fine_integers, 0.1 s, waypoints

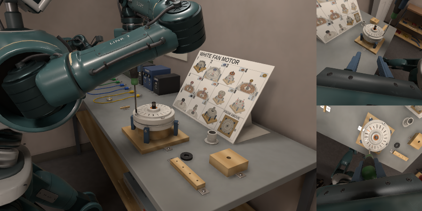R 342 -13 270, 1 0 -100, 66 -75 0, 29. L 325 230 194, 33 -77 -55, -92 -40 1, 48. Base. Camera 50 -731 436, 44 82 -36, 88 -47 0
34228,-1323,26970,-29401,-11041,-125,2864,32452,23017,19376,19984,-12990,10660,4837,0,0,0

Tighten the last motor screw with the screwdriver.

34228,-1323,26370,-31199,-3615,-89,124,32465,23003,19403,19907,-13110,10561,4837,19,-41,0
